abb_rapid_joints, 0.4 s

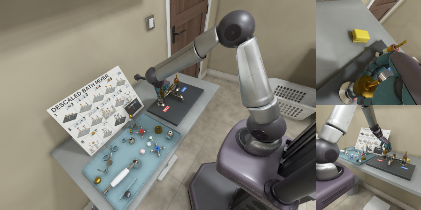R joints 4 33 18 95 -56 59 111, 580 -20 925, 0 0 -100, 39 -92 0, 34, tips 14 22 124, 24 71 125, 6 71 125, -10 42 56, -22 42 51. Torso joints 632. Base. Camera 121 470 1504, 50 -50 -71, -76 -65 -9
MoveAbsJ [4.1,33.5,18.3,94.7,-56.4,59.3,111.1], vmax, fine, tool0;
g_MoveTo 34.0;
Set_thumb [14.1,21.7,124.2];
Set_index [24.2,70.8,125.4];
Set_middle [6.1,70.6,125.3];
Set_ring [-9.6,42.4,55.8];
Set_little [-21.7,41.8,51.1];
Set_torso [632.1];
Set_base [0.0,0.0,0.0];

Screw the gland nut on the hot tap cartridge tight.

MoveAbsJ [2.4,35.4,17.6,91.5,-54.1,64.8,115.4], vmax, fine, tool0;
g_MoveTo 48.6;
Set_thumb [14.9,13.3,124.3];
Set_index [24.4,79.9,125.5];
Set_middle [6.1,78.9,125.6];
Set_ring [-9.5,41.4,59.2];
Set_little [-21.0,41.0,51.7];
Set_base [0.1,-0.1,0.0];
